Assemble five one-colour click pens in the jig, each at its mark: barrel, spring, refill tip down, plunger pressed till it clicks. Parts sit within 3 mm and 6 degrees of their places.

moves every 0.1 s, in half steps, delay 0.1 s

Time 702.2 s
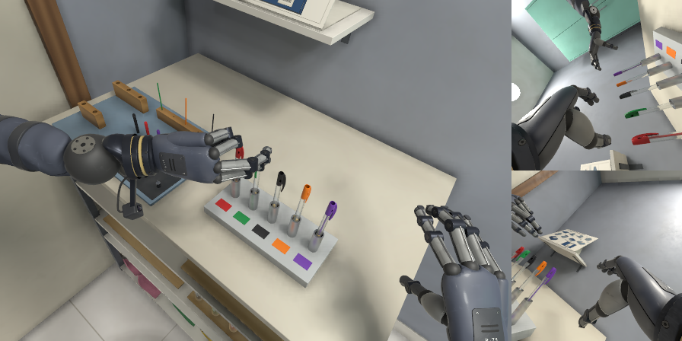C547 R565594303494542590497409542096t515488623i521606624m504606625r487607622l472604602e550566180 L502583341573510568432524569069t515494625i523410625m506409625r490460566l478461559e372578341

L500488500t500489500i500512500m500512500
Lt500491500i500512500m500512500
Lt500496500i500503500
Lt501492498i500505499m500504499l500500499
Lt500497500i500504500m500504500l501500500
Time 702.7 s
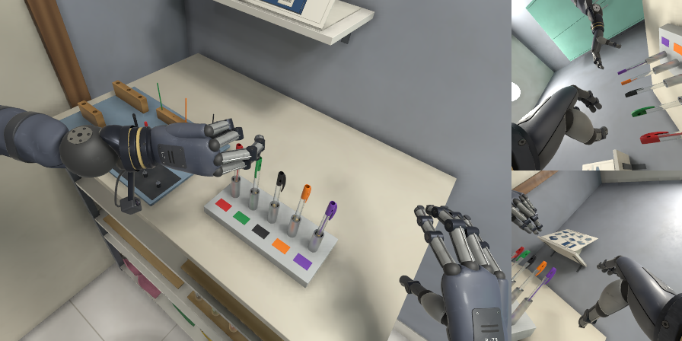C547 R565594303494542590497409542096t515488623i521606624m504606625r487607622l472604602e550566180 L502580341573510568432524569036t515479625i523428625m506427625r490460566l478461559e373576343

Lt500492498i500505499m500504499
L501496506498498498500t501481495i499510498m499511497r500500498l500500498
L505494518496494499500t500496500i500502500m500502500r499500500l500500501
L508490529494490499500t501492498i500505499m500505499r500499498l500500499
L512486541490484499500t499512503i501495502m500495502r500500502l500500501
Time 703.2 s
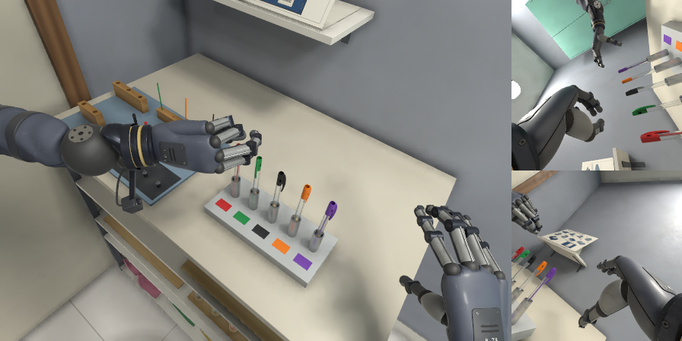C547 R565594303494542590497409542096t515488623i521606624m504606625r487607622l472604602e550566180 L503580342572511569431526568011t516463622i523437624m506436623r490460565l479461558e373576343

L514484551486480498500l500500501
L512482557484478498500
L513480563480476501500i500499500
L512480569476474502500
L512480571474472504500
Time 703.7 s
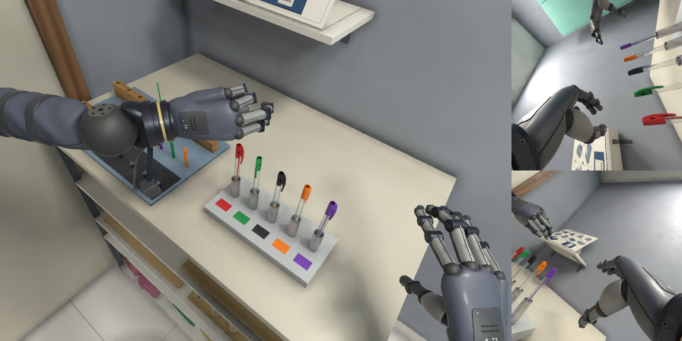C547 R565594303494542590497409542096t515488623i521606624m504606625r487607622l472604602e550566180 L506575359556522580419535547028t515475624i524432626m506432625r490460566l479461560e381572348

L512482567471470506500
L509482563469470509500
L508486555465472511500e545478520
L507486546464474515500e547476519
L503488532462476520500
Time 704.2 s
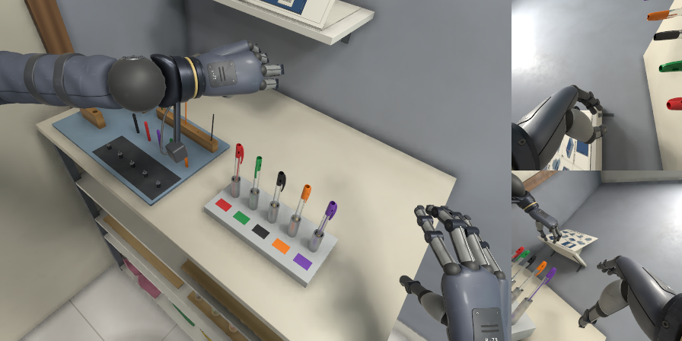C547 R565594303494542590497409542096t515488623i521606624m504606625r487607622l472604602e550566180 L508572374534546582409538517028t515475625i524432626m506432625r490460566l479461560e390568353

L501492518463482524500
L501514506465492534500e546474513
L502536498464504542500e547486505
L502546486464514544500e544496500
L504538473463522540500e544498498
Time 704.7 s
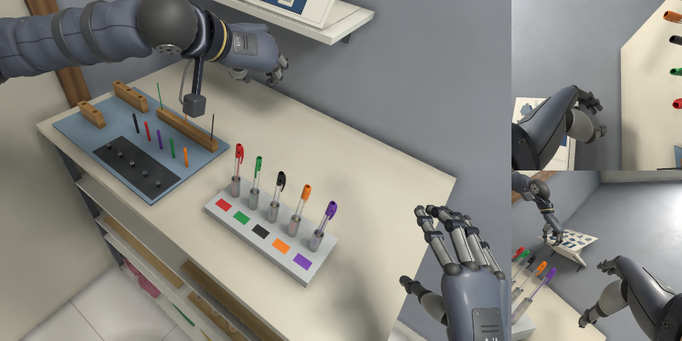C547 R565594303494542590497409542096t515488623i521606624m504606625r487607622l472604602e550566180 L507575378508576564401513497028t515475625i524432626m506432625r490460566l479461560e403561357

L504528461463530534500e542498496
L505516453462534530500e540494496
L504506447463538524500e538492496
L506496445464540517500e534494495
L504490445467540511500e532496495
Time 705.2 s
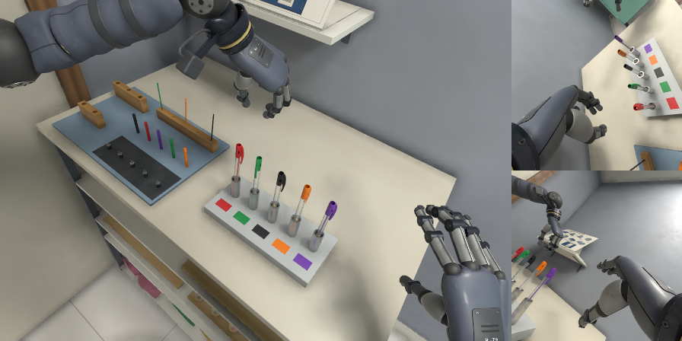C547 R565594303494542590497409542096t515488623i521606624m504606625r487607622l472604602e550566180 L508583367495593535404485526028t515475625i524432626m506432625r490460566l479461560e414560356

L504484447469540507500
L503480453470536502500
L502478459474532500500
L503478465480528499500
L502480473484522498500
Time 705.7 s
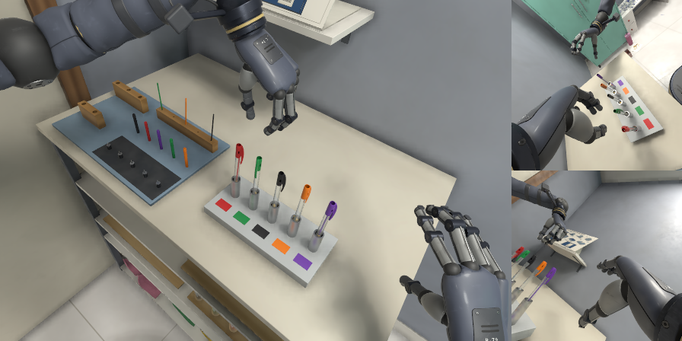C547 R565594303494542590497409542096t515488623i521606624m504606625r487607622l472604602e550566180 L509578351498600508422493562028t515475625i524432626m506432625r490460566l479461560e422558354

L501484480488516498500
L500492488492510497500
L499496494496506499500
hold
hold
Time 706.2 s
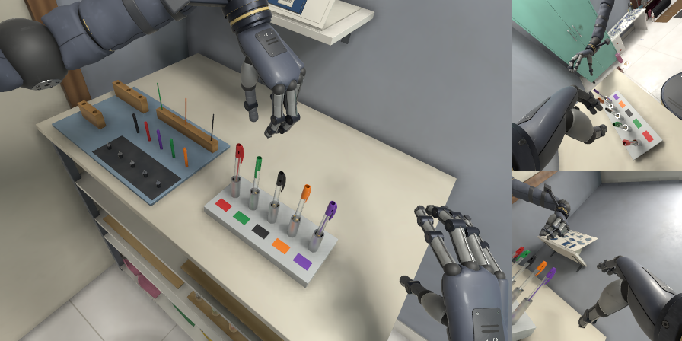C547 R565594303494542590497409542096t515488623i521606624m504606625r487607622l472604602e550566180 L509575347500600500430500571028t515475625i524432626m506432625r490460566l479461560e424558354

hold
L500510500
L500524500
L500542500
L500552500
L500546500
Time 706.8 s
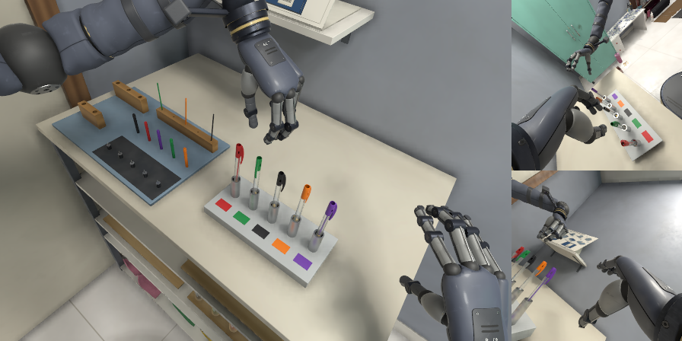C547 R565594303494542590497409542096t515488623i521606624m504606625r487607622l472604602e550566180 L510580347500600500430500571028t515475625i524432626m506432625r490460566l479461560e424560353

L500532500500498498500
L500516500
L498506500
hold
L500500500t500498500i500501500
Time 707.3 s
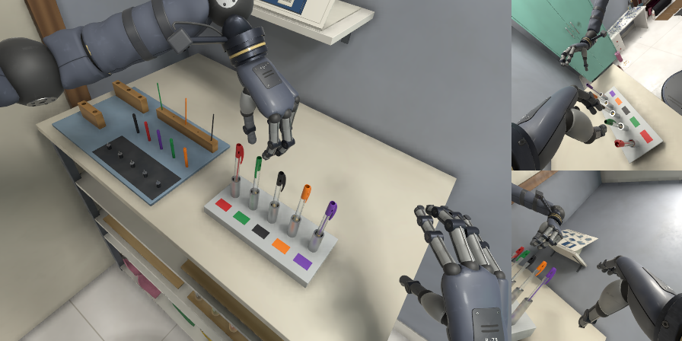C547 R565594303494542590497409542096t515488623i521606624m504606625r487607622l472604602e550566180 L510587347501600500429501571028t515475625i524432626m506432625r490460566l479461560e422564351

Lt501494499i500503499m500502499r500500499l500500499
Lt500498500i500501500m500502500l501500500
hold
hold
hold
L498512502500502502500
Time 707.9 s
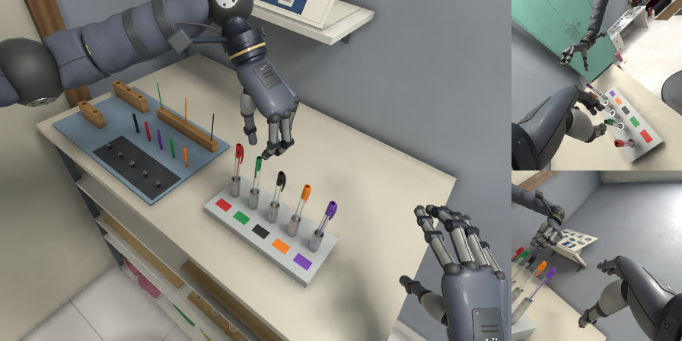C547 R565594303494542590497409542096t515488623i521606624m504606625r487607622l472604602e550566180 L510588347501600500429501571024t515472624i524433626m506433625r490460566l479461559e422564351

L497528505
L497546505
L498554502
L500548500
L500534500
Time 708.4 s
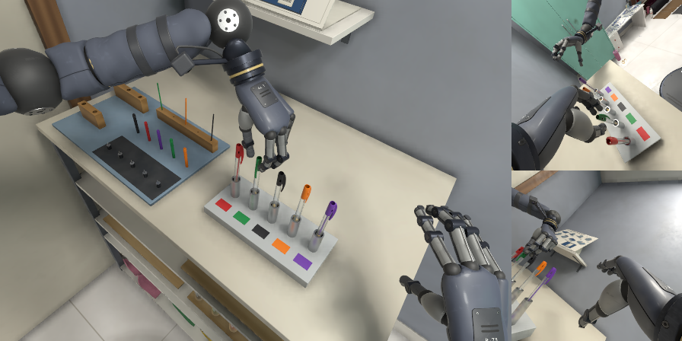C547 R565594303494542590497409542096t515488623i521606624m504606625r487607622l472604602e550566180 L509598348500600500430500571024t515472625i524433626m506434625r490460566l479461559e421567350

L500518500
hold
hold
Lt500496500i500505500m500504500
Lt500495500i500506500m500505500
Lt500495500i500506500m500505500
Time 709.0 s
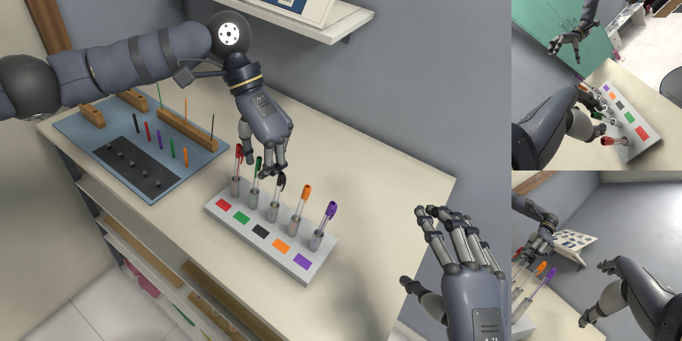C547 R565594303494542590497409542096t515488623i521606624m504606625r487607622l472604602e550566180 L509601348500600500430500571020t515470625i524436626m506436625r490460566l479461559e421569349

Lt500495500i500506500m500505500
Lt500495500i500506500m500505500
Lt500495500i500506500m500505500
Lt500495500i500506500m500505500
Lt500495500i500506500m500505500
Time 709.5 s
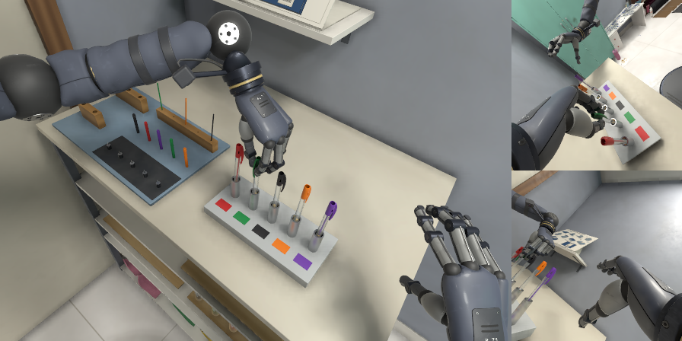C547 R565594303494542590497409542096t515488623i521606624m504606625r487607622l472604602e550566180 L509601348500600500430500571005t515464625i524444626m506443625r490460566l479461559e421569349

Lt500497499i499503499m500501499
Lt501493497i498504498m500502498r500499498l500500499
Lr500500497l500500497
Lt501492498i499505499m500504499r500500497
Lr500500497l500500497
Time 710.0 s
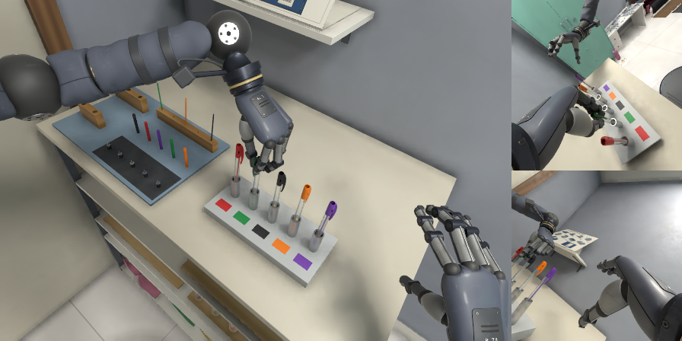C547 R565594303494542590497409542096t515488623i521606624m504606625r487607622l472604602e550566180 L509601348500600500430500571000t515461624i524447626m506444625r490460563l479461557e421569349

hold
hold
L500494500i499503498r500499498l500499498
L500484500
L498472498
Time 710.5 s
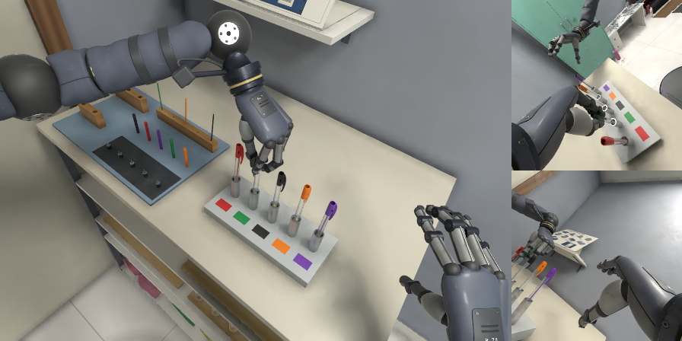C547 R565594303494542590497409542096t515488623i521606624m504606625r487607622l472604602e550566180 L509600348500600500430500571000t515461625i524449626m506445626r491459560l479460554e421568349

L497464496500496500500
L497466496500472500500
L498474498500446500500e463504508
L498486498500432500500
L498496498500430500500
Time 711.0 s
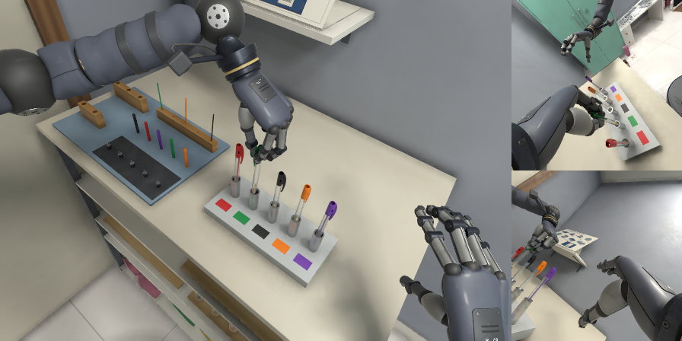C547 R565594303494542590497409542096t515488623i521606624m504606625r487607622l472604602e550566180 L509593347500600500417500556000t515461625i524448625m506445626r491459559l479460554e417568351

L500500498500432500500
L502500498500432500500
L502500498500430500500i499502500r499499499
L500500498500430500500
L500500498500430500500
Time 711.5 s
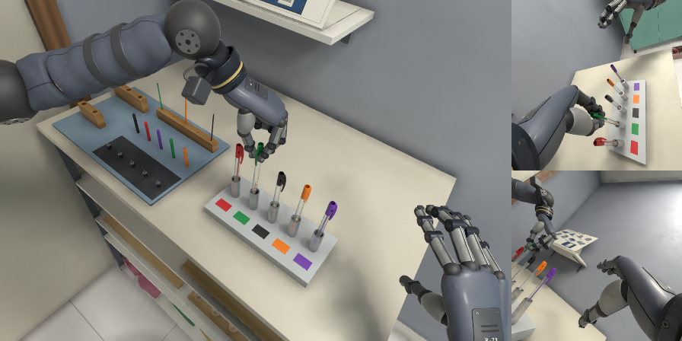C547 R565594303494542590497409542096t515488623i521606624m504606625r487607622l472604602e550566180 L509592347499600500400499495000t515461625i524448626m506445626r490459559l479460554e411572349

L502500498500430500500
L502500500500430500500
L502500500500432500500
L502500500500432500500
L502498498500436500500
